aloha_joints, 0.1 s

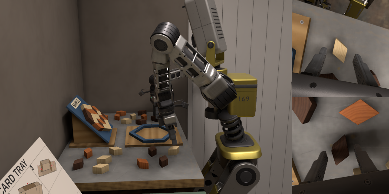R joints 75 88 -85 125 -96 81 -159, 318 -364 36, 0 1 -100, 26 -97 -1, 54. L joints 139 14 -142 139 -52 34 -95, 225 103 67, -20 -4 -98, -16 99 -1, 54. Torso joints 380. Base. Camera 240 1313 538, 8 -97 -23, -100 -8 -2
[2.424, 0.247, -2.479, 2.423, -0.905, 0.597, -1.661, 0.49, 1.306, 1.544, -1.487, 2.175, -1.676, 1.422, -2.768, 0.49, 0.380, 0.000, 0.000, 0.000]

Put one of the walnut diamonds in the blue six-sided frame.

[2.424, 0.247, -2.479, 2.423, -0.905, 0.596, -1.661, 0.49, 1.304, 1.550, -1.488, 2.182, -1.683, 1.415, -2.765, 0.26, 0.380, 0.000, 0.000, 0.000]
